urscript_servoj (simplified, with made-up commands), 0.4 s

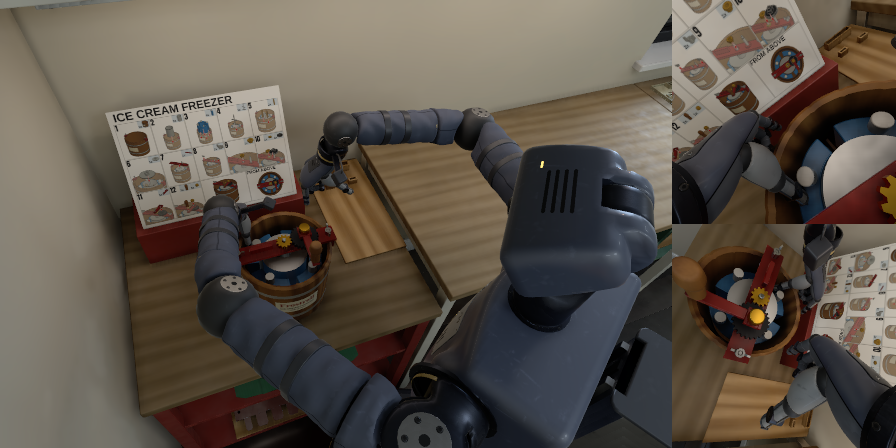R joints 82 40 -79 96 75 -85 11, 546 -175 263, -21 -36 -91, 70 60 -40, 69, tips 15 -11 123, 15 104 124, 6 44 74, -10 40 66, -21 39 60. L joints 87 5 -118 47 118 -37 -2, 673 -13 144, -19 -6 -98, -79 60 11, 70, tips 15 11 123, 15 -104 124, 6 -44 74, -9 -40 66, -21 -39 60. Torso joints 725. Base. Camera 101 396 1063, 36 -51 -78, -76 -64 6
right: servoj([1.4285, 0.6903, -1.3793, 1.6781, 1.3033, -1.4823, 0.1902])
right: rq_move(70)
right: set_thumb([0.015, -0.011, 0.123])
right: set_index([0.015, 0.104, 0.124])
right: set_middle([0.006, 0.044, 0.074])
right: set_ring([-0.010, 0.040, 0.066])
right: set_little([-0.021, 0.039, 0.060])
left: servoj([1.5168, 0.0956, -2.0581, 0.8228, 2.0677, -0.6472, -0.0323])
left: rq_move(69)
left: set_thumb([0.015, 0.011, 0.123])
left: set_index([0.015, -0.104, 0.124])
left: set_middle([0.006, -0.044, 0.074])
left: set_ring([-0.009, -0.040, 0.066])
left: set_little([-0.021, -0.039, 0.060])
set_torso([0.725])
set_base([0.000, 0.000, 0.0000])

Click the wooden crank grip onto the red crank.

right: servoj([1.4285, 0.6886, -1.3796, 1.6746, 1.3035, -1.4820, 0.1884])
right: set_thumb([0.015, -0.010, 0.124])
right: set_index([0.015, 0.105, 0.124])
right: set_ring([-0.010, 0.041, 0.065])
left: servoj([1.5170, 0.0811, -2.0957, 0.8049, 2.1216, -0.6316, -0.0606])
left: rq_move(72)
left: set_thumb([0.015, 0.010, 0.124])
left: set_index([0.015, -0.103, 0.125])
left: set_middle([0.006, -0.043, 0.075])
left: set_ring([-0.010, -0.040, 0.066])
set_base([0.000, 0.000, 0.0003])
